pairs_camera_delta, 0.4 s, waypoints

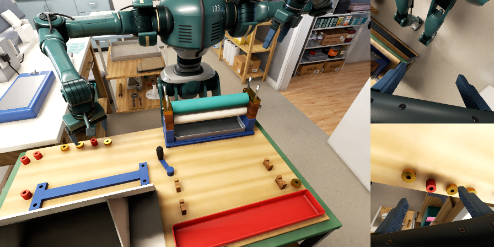R -331 37 694, -20 58 79, -71 46 -52, 94. L 346 -320 775, -16 60 78, 75 -44 49, 94. Base. Camera 548, -1 -75 -66

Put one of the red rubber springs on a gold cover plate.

R: position x=+1 y=+24 z=+20 rotation rx=+0.1 ry=-0.3 rz=+0.4 grip=-40 | base forward=+0 left=+0 turn_left=+0.0
